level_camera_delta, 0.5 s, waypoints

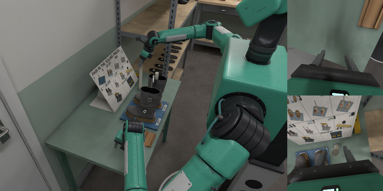R 11 679 1189, -34 93 13, 34 0 94, 54. L -66 830 597, -25 95 18, 91 30 -30, 67. Base. Camera 906, 3 63 78, 100 -4 0

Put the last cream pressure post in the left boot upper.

R501505500500500500460 L500500500500500500500 B500500500
